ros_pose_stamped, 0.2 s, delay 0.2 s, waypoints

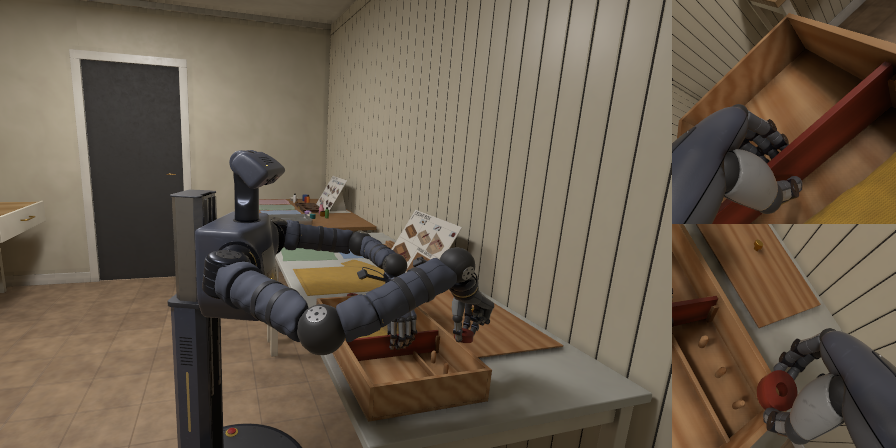R 654 -220 164, 0 0 -100, 63 78 0, 38, tips 15 21 124, 24 73 126, 6 73 125, -10 43 56, -22 42 51. L 496 -85 53, -3 -6 -100, -20 98 -6, 22, tips 15 -28 124, 21 -66 126, 3 -66 126, -12 -65 122, -28 -67 109. Base. Camera 413 -1128 605, -8 97 -21, 99 9 4
right_pose: {position: {x: 0.6541, y: -0.2203, z: 0.1635}, orientation: {x: 0.331, y: 0.943, z: -0.002, w: 0.003}}
right_gripper: {position: 0.0376}
right_thumb: {thumb_x: 0.0148, thumb_y: 0.0205, thumb_z: 0.1240}
right_index: {index_x: 0.0242, index_y: 0.0731, index_z: 0.1258}
right_middle: {middle_x: 0.0063, middle_y: 0.0732, middle_z: 0.1251}
right_ring: {ring_x: -0.0099, ring_y: 0.0434, ring_z: 0.0557}
right_little: {little_x: -0.0219, little_y: 0.0420, little_z: 0.0510}
left_pose: {position: {x: 0.4963, y: -0.0851, z: 0.0531}, orientation: {x: 0.099, y: -0.994, z: 0.030, w: 0.018}}
left_gripper: {position: 0.0224}
left_thumb: {thumb_x: 0.0152, thumb_y: -0.0282, thumb_z: 0.1243}
left_index: {index_x: 0.0206, index_y: -0.0657, index_z: 0.1256}
left_middle: {middle_x: 0.0034, middle_y: -0.0656, middle_z: 0.1257}
left_ring: {ring_x: -0.0123, ring_y: -0.0653, ring_z: 0.1216}
left_little: {little_x: -0.0278, little_y: -0.0671, little_z: 0.1093}
base: {forward: 0.0000, left: 0.0000, turn_left: 0.000}

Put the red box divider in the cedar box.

right_pose: {position: {x: 0.6534, y: -0.2207, z: 0.1635}, orientation: {x: 0.331, y: 0.943, z: -0.002, w: 0.003}}
right_gripper: {position: 0.0230}
right_thumb: {thumb_x: 0.0168, thumb_y: 0.0295, thumb_z: 0.1230}
right_index: {index_x: 0.0237, index_y: 0.0689, index_z: 0.1253}
right_middle: {middle_x: 0.0062, middle_y: 0.0679, middle_z: 0.1239}
right_ring: {ring_x: -0.0101, ring_y: 0.0437, ring_z: 0.0555}
right_little: {little_x: -0.0211, little_y: 0.0407, little_z: 0.0522}
left_pose: {position: {x: 0.4959, y: -0.0844, z: 0.0683}, orientation: {x: 0.103, y: -0.994, z: 0.030, w: 0.012}}
left_gripper: {position: 0.0485}
left_thumb: {thumb_x: 0.0152, thumb_y: -0.0138, thumb_z: 0.1243}
left_index: {index_x: 0.0206, index_y: -0.0792, index_z: 0.1256}
left_middle: {middle_x: 0.0041, middle_y: -0.0791, middle_z: 0.1257}
left_ring: {ring_x: -0.0123, ring_y: -0.0787, ring_z: 0.1214}
left_little: {little_x: -0.0277, little_y: -0.0812, little_z: 0.1094}
